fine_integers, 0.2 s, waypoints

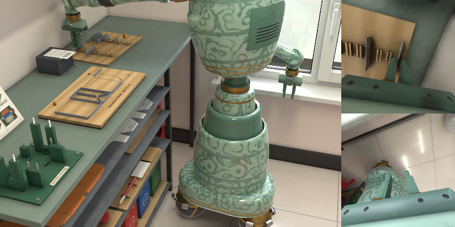R 3 -377 549, 1 1 -100, -87 -50 -1, 30. L 609 443 838, 0 0 -100, 86 51 0, 12. Base. Camera -1242 1246 1652, 69 -50 -52, -59 -80 -2
298,-37720,54892,-27077,15638,0,3010,60874,44263,83783,15461,27295,-35,1175,0,0,0

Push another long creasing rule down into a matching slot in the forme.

295,-37713,54894,-27076,15637,-3,3010,60916,44239,83427,15456,27292,-15,1175,-7,-3,0
